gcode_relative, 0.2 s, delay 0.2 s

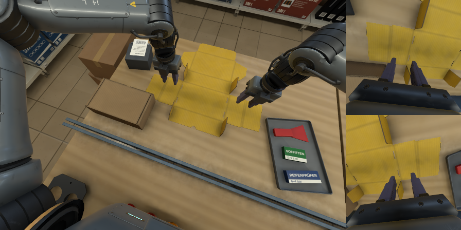R 546 -170 977, 0 11 -99, 1 -99 -11, 40. L 542 152 975, -1 -11 -99, 0 -99 11, 40. Base. Camera 212 19 1466, 34 12 -93, 34 -94 0

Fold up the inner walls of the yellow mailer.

T1 G91 G1 X14.9 Y-40.0 Z-20.2
T2 G91 G1 X13.5 Y39.7 Z-20.2
